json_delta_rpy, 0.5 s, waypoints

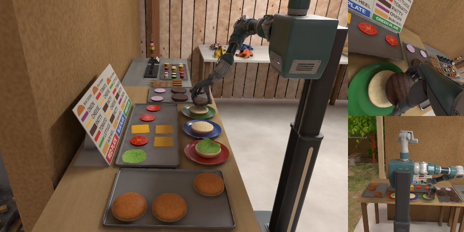R 353 -323 66, 1 -1 -100, 83 -55 1, 92, tips 16 -12 123, 21 94 125, 4 95 125, -13 91 122, -28 89 109. Base. Camera 517 1080 639, -1 -90 -43, -100 0 2

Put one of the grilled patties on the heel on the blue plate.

{"arm": {"position": {"x": 8.9, "y": 126.6, "z": 5.5}, "rotation": {"roll": 0.4, "pitch": -0.2, "yaw": 2.5}, "grip": 0.80, "thumb": {"thumb_x": -0.3, "thumb_y": 14.8, "thumb_z": 4.1}, "index": {"index_x": -0.3, "index_y": -9.5, "index_z": 0.8}, "middle": {"middle_x": 0.1, "middle_y": -3.2, "middle_z": 0.2}, "ring": {"ring_x": 0.2, "ring_y": -3.0, "ring_z": 0.0}, "little": {"little_x": 0.0, "little_y": 0.0, "little_z": 0.1}}, "base": {"forward": 0.0, "left": 0.1, "turn_left": 0.0}}
